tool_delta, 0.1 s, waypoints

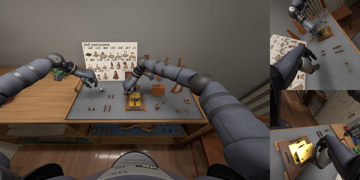R -30 513 396, 0 100 0, -82 -1 -58, 3, tips 17 33 106, 18 60 107, 6 44 72, -10 40 64, -21 40 58. L -272 445 406, 0 100 0, -96 0 -26, 7, tips 15 -31 124, 15 -63 125, 6 -44 74, -10 -40 66, -21 -39 60. Base. Head 0 50. Camera 1411, 0 77 64, 100 0 0

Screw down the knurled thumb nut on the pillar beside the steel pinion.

R500499501501500502497t503520489i504483490m500500496r500500496l501501497 L501500499500500500501t500500500i500499500m501501500r500500499l500499499 B500500500 E501500
